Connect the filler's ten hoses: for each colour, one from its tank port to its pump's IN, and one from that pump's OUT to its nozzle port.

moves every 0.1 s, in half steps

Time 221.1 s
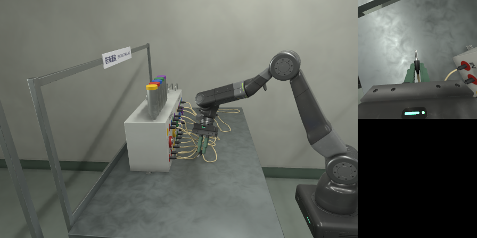C521 R518638501478588457411500545013e595537478

R494468529500560500500
R492468527500560500500
R492468527502560500500
R492468527502560500500
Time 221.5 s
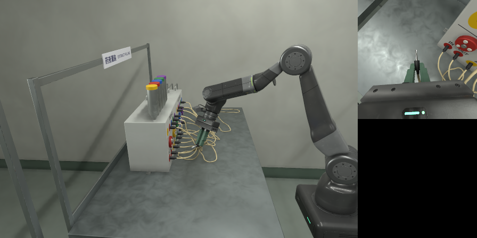C521 R516630508460588474445500584012e603532475

R492468527500560500500
R492468527500560502500
R488468528502560502500
R474470530502558500500
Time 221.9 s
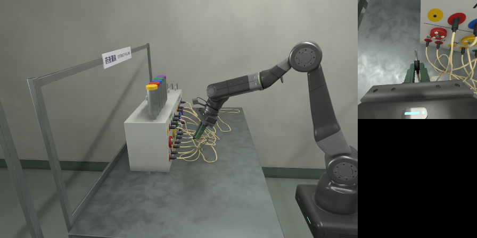C521 R512623515452587495488499599012e608529470

R456474530500554500500
R435484525500538500500
R426494518500520500500
R441500510
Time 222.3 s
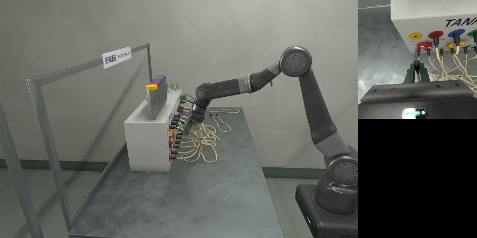C521 R498621520452588506512500599012e600533470

R466500504500502502500
R488498502
R498498498
hold
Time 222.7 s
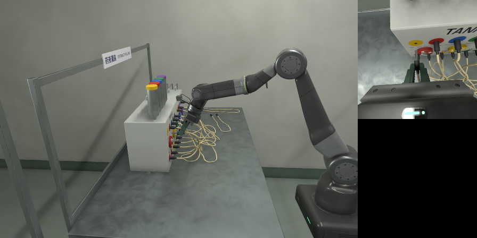C521 R495621521452587506513500599012e596535471

hold
R492492501
R482486504
R478490503
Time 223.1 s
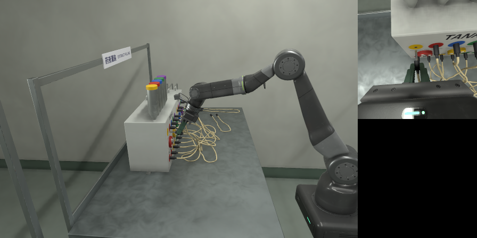C521 R492620521452587506513500599012e595536471

R476494503
R472496504
R468496502501500504500
R468496502501500506500
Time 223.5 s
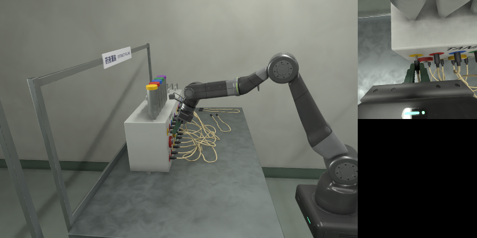C521 R486620522452587506513500599012e590539473

R466496502501500508500
R458496506
R456496506503500506500
R466496504503500510500
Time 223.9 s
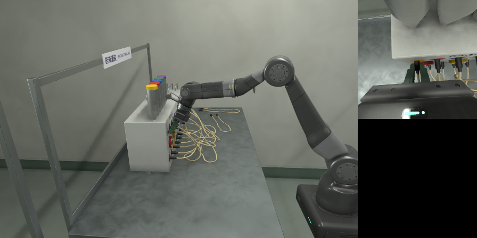C521 R483620522453588506513500599013e586542474

R466496504504500518500
R466496504504500514500
R472496504503500506500
R490496501502500502500
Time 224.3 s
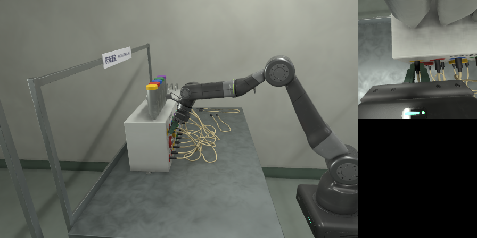C521 R483620522452588506513500599013e586542474

R508496499502500502500
R510496499
R510496497500500500500
R508496497
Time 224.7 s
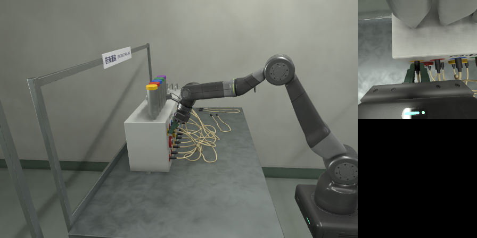C521 R483620522452587507513499599013e588540473

hold
R508496497500500500517
hold
hold
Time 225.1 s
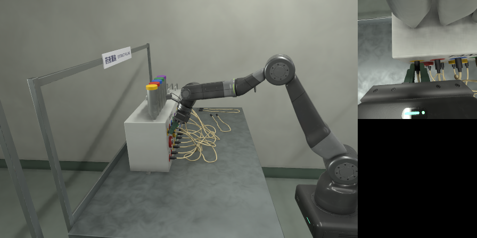C521 R483620522451587507513499599013e588540473

hold
hold
hold
R502500500
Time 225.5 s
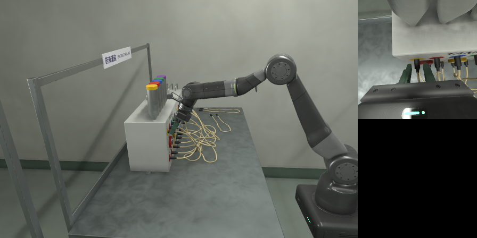C521 R484619522452587507513499599030e589540473

R512494498
R526486495
R547474490
R567464487500500498500
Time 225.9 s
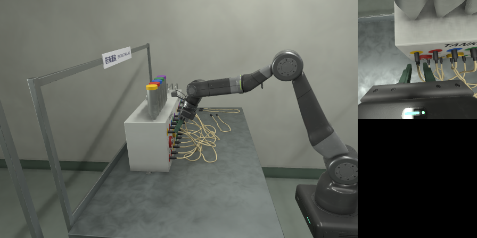C521 R491616521452587507513499599030e594536471

R586462479499500494500
R595468467499500490500
R597478457498500486500
R594488451498500482500
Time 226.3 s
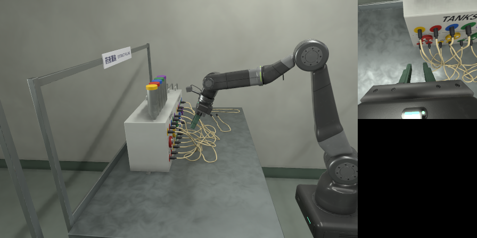C521 R509610515457590506513499599030e610528465

R592494445497500478500
R589498442497500474500
R587498440497500474500
R582498437497500474500
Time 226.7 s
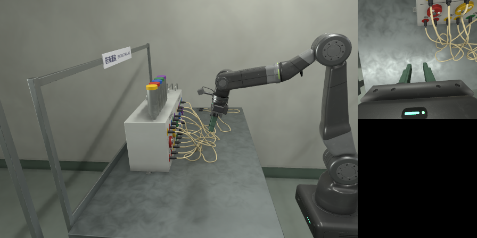C521 R531609501475597504513499599030e622523459

R573498442497500474500
R560500448497500476500
R541500462498500482500
R525500476499500490500
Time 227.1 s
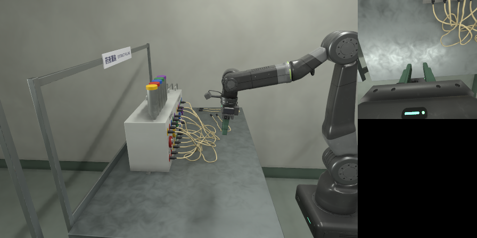C521 R543609491490599502513499599030e629521455

R513500490
R506500497498500498500
hold
hold
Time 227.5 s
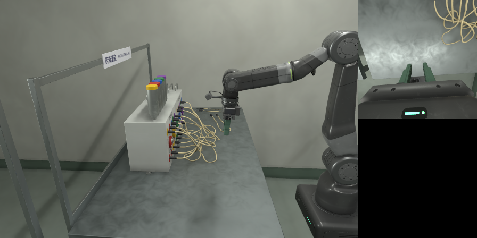C521 R544609491491600501513500599030e629521455

R500498500
hold
B500496500
B500490500
B500482500
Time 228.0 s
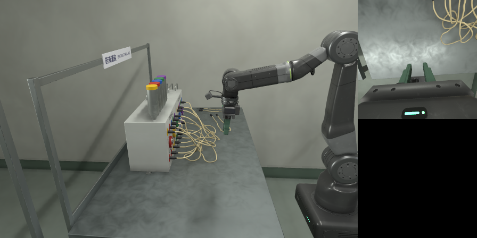C521 R544609493491600501513500599030e629521457

B500475500
B500469501
B500463501
B500456501
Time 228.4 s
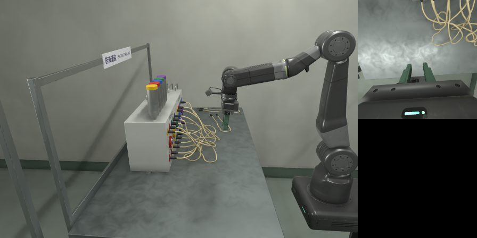C521 R546609508491600501512500599030e631521470

B500451500
B500446500
B500442501
B500438501
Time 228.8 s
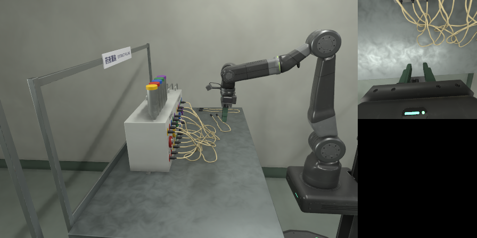C521 R549609532491600501512500599030e634521494

B500435501
B500432501
B499431501
B499430501
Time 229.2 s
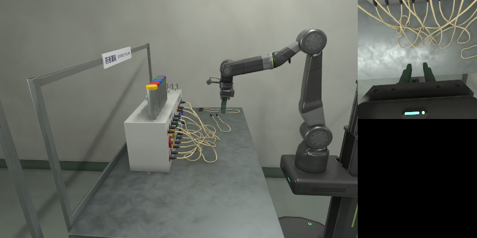C521 R552609562491600501512500599030e638521523

B500430501
B500430501
B500431501
B500433501
